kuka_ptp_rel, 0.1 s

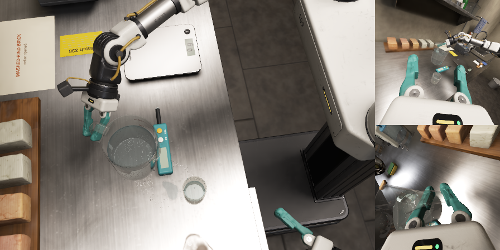R joints 24 116 101 59 96 -42 -20, 651 33 157, 38 69 -61, 68 -66 -31, 11. L joints 111 54 44 129 -128 -60 -153, 336 331 297, 80 -60 -7, -60 -80 5, 72. Torso joints 876. Camera 486 404 977, -6 -40 -91, -99 15 0

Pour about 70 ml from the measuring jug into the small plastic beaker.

R: PTP_REL {A1 2.16, A2 -0.51, A3 -2.08, A4 2.05, A5 -2.82, A6 2.05, A7 6.03}
R: GRIP(0.0)
L: PTP_REL {A1 -0.04, A2 0.10, A3 -0.07, A4 -0.06, A5 -0.04, A6 0.02, A7 -0.04}
